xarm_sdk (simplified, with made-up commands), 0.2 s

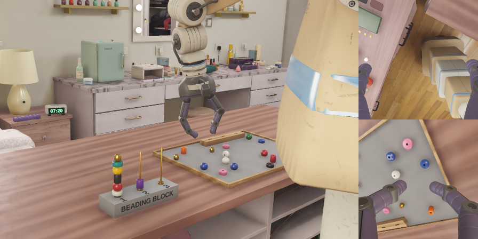R 362 -411 112, -16 -13 -98, 83 52 -20, 31, tips 0 -24 146, 0 23 147. L 454 280 308, 0 0 -100, 0 -100 0, 126, tips 0 75 146, 0 -74 147. Base. Camera 55 604 410, 33 -91 -25, -93 -35 4
right.set_servo_cartesian([361.7, -410.5, 112.2, -168.2, 1.7, 122.6])
right.set_gripper_position(208)
right.move_thumb(0.0, -24.2, 146.1)
right.move_index(0.0, 23.3, 146.6)
left.set_servo_cartesian([453.6, 280.1, 307.6, -179.9, 0.1, 0.0])
left.set_gripper_position(850)
left.move_thumb(0.0, 74.6, 146.0)
left.move_index(0.0, -74.0, 146.6)
base.move(0.0, 0.0, 0.0)

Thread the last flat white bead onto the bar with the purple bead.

right.set_servo_cartesian([354.4, -434.2, 104.8, -169.0, 6.1, 105.1])
right.set_gripper_position(209)
right.move_thumb(0.0, -24.3, 146.1)
right.move_index(0.0, 23.4, 146.5)
left.set_servo_cartesian([453.7, 280.4, 307.2, -179.9, 0.2, 0.0])
